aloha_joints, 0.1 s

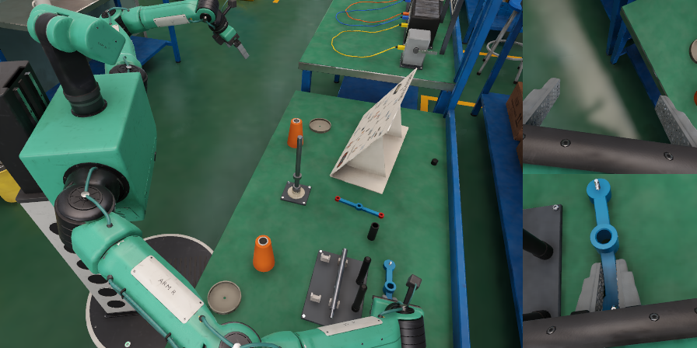R joints 72 46 -87 57 -54 58 -75, 756 -347 20, 24 62 -75, 93 -36 0, 15. L joints 74 108 -58 123 -100 80 48, 417 598 292, 44 27 -86, 50 -87 -2, 110. Torso joints 519. Base. Camera 401 -726 921, 5 70 -71, 100 -10 -2
[1.287, 1.880, -1.015, 2.153, -1.750, 1.402, 0.834, 1.00, 1.264, 0.802, -1.511, 0.986, -0.935, 1.016, -1.315, 0.14, 0.519, 0.000, 0.000, 0.000]

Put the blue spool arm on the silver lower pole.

[1.287, 1.882, -1.016, 2.154, -1.749, 1.401, 0.834, 1.00, 1.294, 0.822, -1.510, 1.022, -0.945, 1.029, -1.281, 0.00, 0.519, 0.000, 0.000, 0.000]
